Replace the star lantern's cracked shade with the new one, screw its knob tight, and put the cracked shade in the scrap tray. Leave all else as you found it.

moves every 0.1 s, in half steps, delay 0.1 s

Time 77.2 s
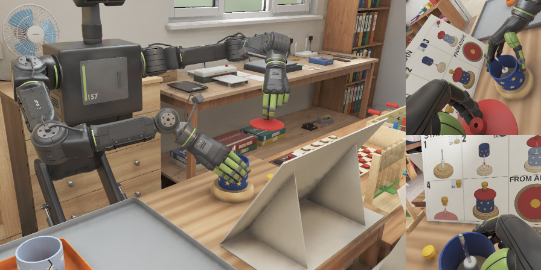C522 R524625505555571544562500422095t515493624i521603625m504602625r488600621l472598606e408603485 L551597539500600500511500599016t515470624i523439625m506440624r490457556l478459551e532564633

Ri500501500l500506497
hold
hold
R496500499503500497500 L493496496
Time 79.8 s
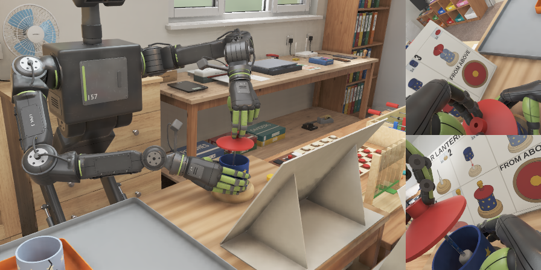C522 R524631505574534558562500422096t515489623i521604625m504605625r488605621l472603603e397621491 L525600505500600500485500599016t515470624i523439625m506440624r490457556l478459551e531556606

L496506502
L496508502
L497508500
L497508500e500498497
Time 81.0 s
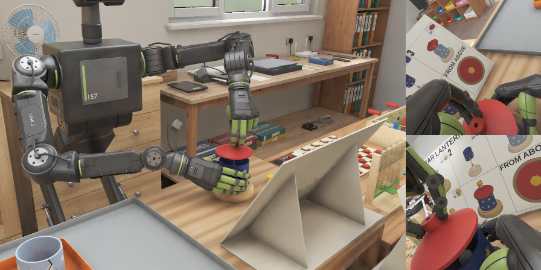C522 R524631505574534558562500422096t515489623i521604625m504605625r488605621l472603603e397621491 L524607505500600500485500599016t515470624i523439625m506440624r490457556l478459551e532558606

L497508500
L499508501
L499508501
L496508502
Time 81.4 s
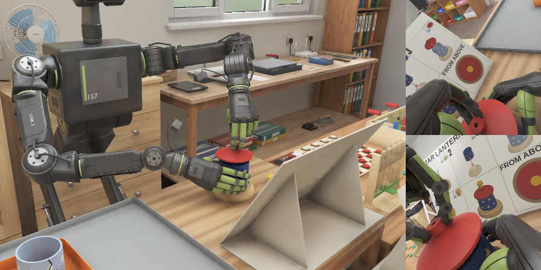C522 R524631505574534558562500422096t515489623i521604625m504605625r488605621l472603603e397621491 L524609505499600500485500599016t515470624i523439625m506440624r490457556l478459551e532559606

L496508502
L497508500
L497508500
L497506500
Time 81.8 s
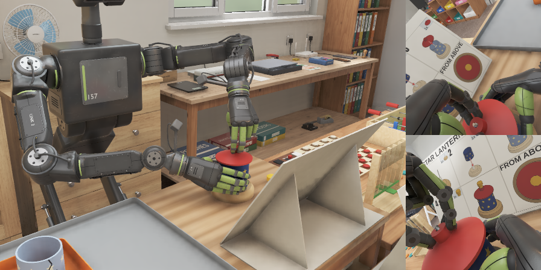C522 R524631505574534558562500422096t515489623i521604625m504605625r488605621l472603603e397621491 L524611505500600500485500599016t515470624i523439625m506440624r490457556l478459551e532560606

L497506500
hold
L497496500
hold
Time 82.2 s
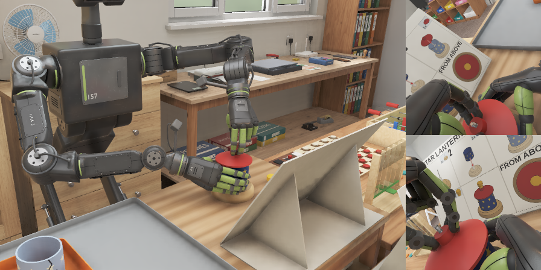C522 R524631505574534558562500422096t515489623i521604625m504605625r488605621l472603603e397621491 L524612505500600499485501599016t515470624i523439625m506440624r490457556l478459551e532561606

hold
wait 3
Rt500510501i500492501m500493500r500492500l500495503 Lt502491498i499505498m500503498
Rt500515501i500487501m500488500r500487500l500491505 Lt501497500i500502500m500501500
Rt500513500i500488500m500488500r500487500l500491504 Lt500501500i500499500m500499500
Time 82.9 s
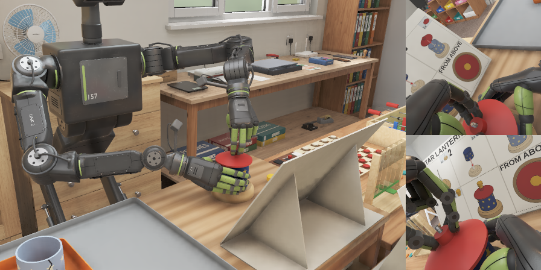C522 R524631505574534558562500422089t515495624i521598626m504601625r488600621l472601604e397621491 L524612505499600500485500599016t515470624i523439625m506440624r490457556l478459551e532561606

Rt500510500m500488500r500489500l500490504 Lt500503500i500497500m500497500
Rt500506501i500499500m500501500r500498500l500499501 Lt500505500i500494500m500494500
Rt500518501i500494501m500499500r500498500 Lt500513500i500485500m500484501r500502504l500501504
Rt501531500i499488502m500496500r500498500 Lt500509500i500488500m500487501r500501503l500501503
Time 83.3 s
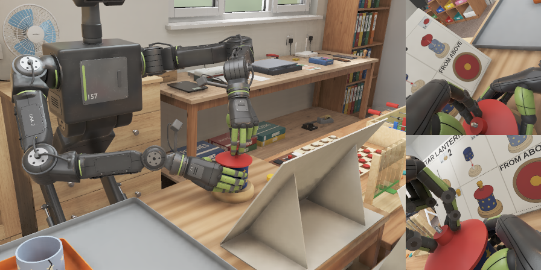C522 R524631505574535558562500422079t515500624i521594625m504594625r488592621l473590609e397621491 L524612505499600500485500599026t515475624i524433626m506435624r490457556l478459551e532561606

Rt501530499i499485502m500493500r500495501 Li500493500r500502507l501503504
Rt501530498i499483501m500490500l500499501 Li500499500l501501504
Ri500482500 Lr500501505l501500504
Rr500496500 Lr500500502
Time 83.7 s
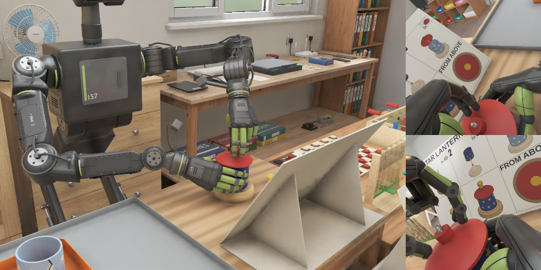C522 R524631505574534558562500422077t516503625i521594626m504595625r487593622l473592608e397621491 L524612505500600500485500599044t514483624i524424626m506424625r490460564l479461557e532561606

Lr500500502l500500502
L497492500r500500501
L499476501
L504460504
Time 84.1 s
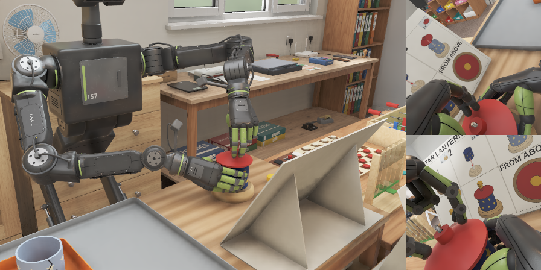C522 R524631505574535558562500422077t516503625i521594625m504595625r487593621l473589609e397621491 L524611505499600500485500599044t514483624i524424626m506424625r490460566l479461559e532560606

L528454517
L554456530500498500500
L576476541500496500500
L589494548501496499500e503508538
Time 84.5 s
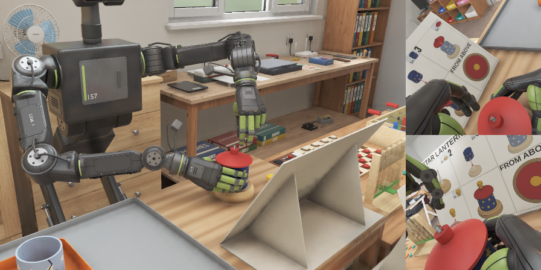C522 R524631505574535558562500422077t516503625i521594625m504595625r487593621l473589609e397621491 L533602509499600499484500599044t514483624i524424626m506424625r490460566l479461560e533560612

L592516550501496499500
L580534543500496500500
R497500500t500529498r501495500 L552566528500496500500
R497502500 L526588516501496499500
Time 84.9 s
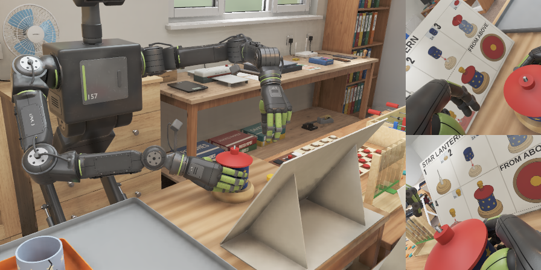C522 R524631505574535558562500421077t516503625i521594625m504595625r487593621l473590609e397621491 L552608519499600500481500598044t514483624i524424626m506424625r490460566l479461560e534565618

R497506500 L507590507500496497500e503528503
R497506500 L499578501500496497500
R497506500 L497558500
Rt498530498 L497540500
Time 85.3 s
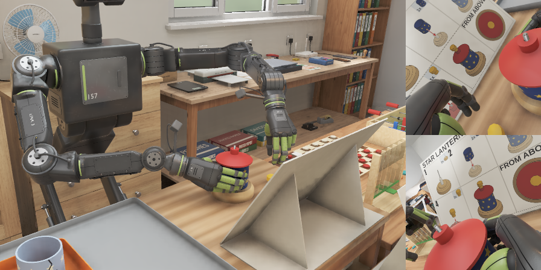C522 R524631505574534558562499422077t516502625i522594625m504594625r488593621l473590609e397621491 L554627520500600500479500598044t514483624i524424626m506424625r490460566l479461560e534570618

L497520500
hold
hold
L497498500
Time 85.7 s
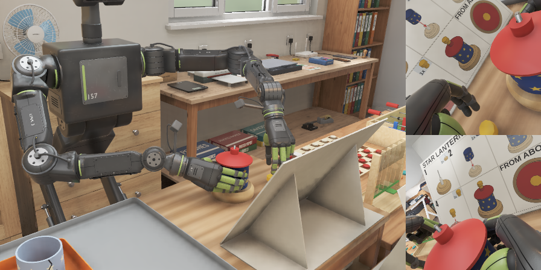C522 R524631505574534558562499422077t516502625i522594625m504594625r488593621l473590609e397621491 L554631520500600500479500598044t514483624i524424626m506424625r490460566l479461560e534572618

L497508500
L497520503
L497528503
L499530501
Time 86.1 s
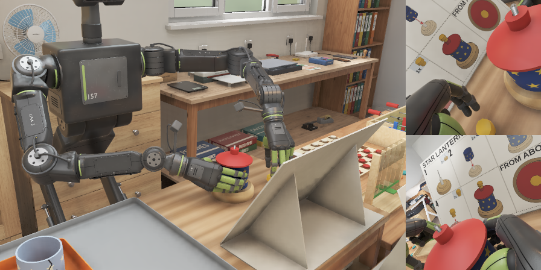C522 R524631505574534558562499422077t516502625i522594625m504594625r488593621l473590609e397621491 L554635520500600500479500598044t514483624i524424626m506424625r490460566l479461560e534573618

L497524500
L497518500
hold
hold
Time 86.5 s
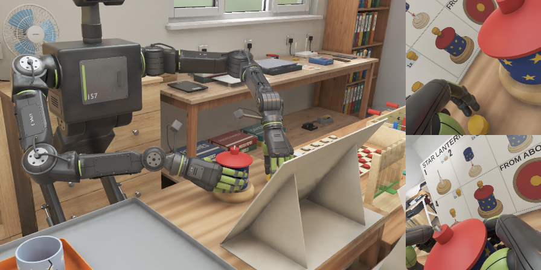C522 R524631505574534558562499422077t516502625i522594625m504594625r488592621l473590609e397621491 L554640520500600500479500598044t514483624i524424626m506424625r490460566l479461560e535575617

Rt497530497
hold
Lt501494500i500507500m500506500
Lt501488500i500513500m500512500
L499498499t500488500i500512500m500512500
Lt500494500m500505500
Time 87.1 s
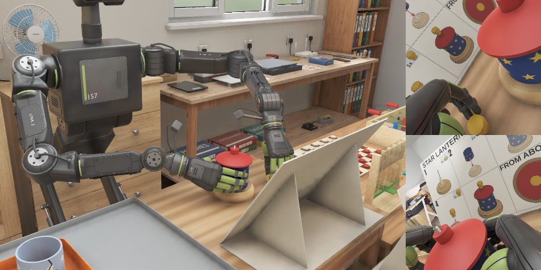C522 R524631505574534558562499421077t516502625i522594625m504594625r488592621l473590609e397621491 L554640520500600500478500598025t515474625i524434626m506434626r490460566l479461560e535575617

Lt500500499i500502499
Lt501494498i499503499m500502499r500500499l500500499
Lt501488497i499506498m500505498r500500497l501500497
Lt501489498i499505499m500504498
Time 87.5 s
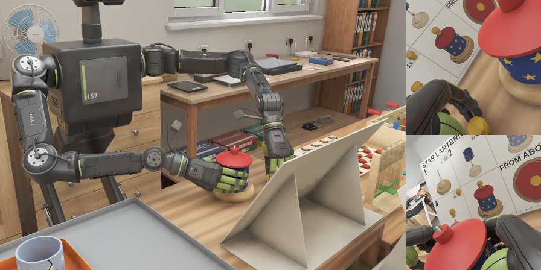C522 R524631505574534558562499421077t516502625i522594625m504594625r488592621l473590609e397621491 L554640520500600500479500598024t515474624i524435626m506434625r490460565l479461558e535575617

Li499506499m500505498r500500497l501499497
Lr500500497
Lr500500497l500500498
Lr500500497l500500498
